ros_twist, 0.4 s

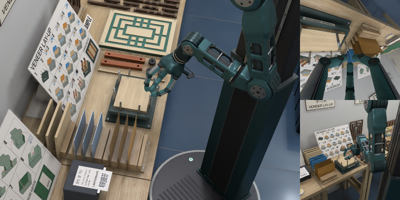R 241 -187 169, 68 -7 -73, 63 56 53, 15, tips 0 -16 152, 14 8 153, -14 8 153. Base. Camera 1066 694 1487, -45 -48 -75, -78 62 7

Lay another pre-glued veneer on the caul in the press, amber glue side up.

twist: {linear: {x: 0.115, y: 0.047, z: 0.017}, angular: {x: -0.46, y: 0.50, z: 1.41}}
gripper: {position: 0.016}
thumb: {thumb_x: 0.000, thumb_y: 0.000, thumb_z: 0.000}
index: {index_x: 0.000, index_y: 0.000, index_z: 0.000}
middle: {middle_x: 0.000, middle_y: 0.000, middle_z: 0.000}
cmd_vel: {linear: {x: 0.000, y: 0.000}, angular: {z: 0.000}}
